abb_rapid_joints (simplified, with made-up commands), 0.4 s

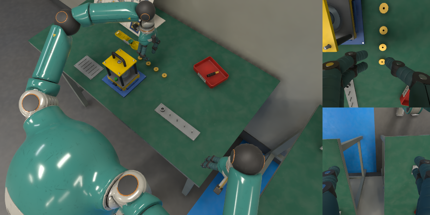R joints 115 127 -55 119 122 -108 -61, 322 -427 203, 1 1 -100, 0 100 1, 126, tips 0 -75 146, 12 74 147, -12 74 147. L joints 139 56 -90 78 -68 93 46, 585 133 138, -1 -1 -100, 100 -9 -1, 29, tips 0 24 145, 12 -23 146, -12 -23 146. Torso joints 322. Base. Camera 98 -376 968, 33 31 -89, 65 -76 -2
T_ROB_R: MoveAbsJ [115.0,126.9,-54.6,119.3,122.2,-108.1,-61.5], v10, fine, tool0;
T_ROB_R: g_MoveTo 126.1;
T_ROB_R: Set_thumb [0.0,-74.9,145.6];
T_ROB_R: Set_index [11.5,73.7,146.7];
T_ROB_R: Set_middle [-11.5,73.7,146.7];
T_ROB_L: MoveAbsJ [138.6,56.5,-89.9,78.1,-68.0,93.1,45.6], v10, fine, tool0;
T_ROB_L: g_MoveTo 29.1;
T_ROB_L: Set_thumb [0.0,23.7,145.4];
T_ROB_L: Set_index [11.5,-22.5,146.3];
T_ROB_L: Set_middle [-11.5,-22.6,146.4];
Set_torso [321.9];
Set_base [0.0,0.0,0.0];

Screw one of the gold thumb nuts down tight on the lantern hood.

T_ROB_R: Set_index [11.5,73.6,146.8];
T_ROB_L: MoveAbsJ [131.1,52.5,-91.3,76.8,-72.9,85.0,45.6], v300, fine, tool0;
T_ROB_L: g_MoveTo 28.8;
T_ROB_L: Set_thumb [0.0,23.3,145.7];
T_ROB_L: Set_index [11.5,-22.6,146.3];
T_ROB_L: Set_middle [-11.5,-22.3,146.5];
